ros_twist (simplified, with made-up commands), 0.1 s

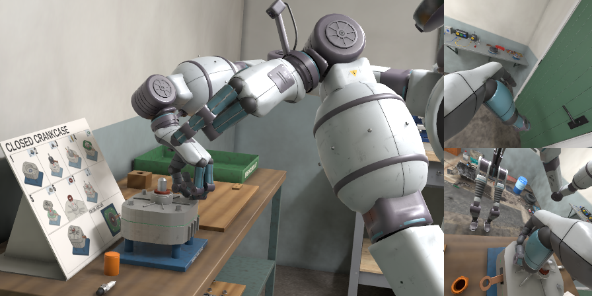R 675 33 982, 0 -2 -100, -87 49 -1, 0, tips 23 45 132, 27 70 135, 9 54 89. L 532 589 1232, 79 4 -61, 8 -100 4, 68, tips 21 2 153, 21 -118 155, 9 -54 93. Base. Camera 272 1553 1380, 21 -96 -17, -97 -23 7

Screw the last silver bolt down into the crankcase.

right_twist: {linear: {x: 0.000, y: 0.000, z: 0.000}, angular: {x: -0.03, y: -0.03, z: -1.97}}
right_gripper: {position: 0.000}
right_thumb: {thumb_x: 0.000, thumb_y: 0.000, thumb_z: 0.000}
right_index: {index_x: 0.000, index_y: 0.000, index_z: 0.000}
right_middle: {middle_x: 0.000, middle_y: 0.001, middle_z: -0.019}
left_twist: {linear: {x: 0.000, y: 0.000, z: 0.000}, angular: {x: 0.00, y: 0.00, z: 0.00}}
left_gripper: {position: 0.068}
left_thumb: {thumb_x: 0.000, thumb_y: 0.000, thumb_z: 0.000}
left_index: {index_x: 0.000, index_y: 0.000, index_z: 0.000}
left_middle: {middle_x: 0.000, middle_y: 0.000, middle_z: 0.000}
cmd_vel: {linear: {x: 0.000, y: 0.000}, angular: {z: 0.00}}
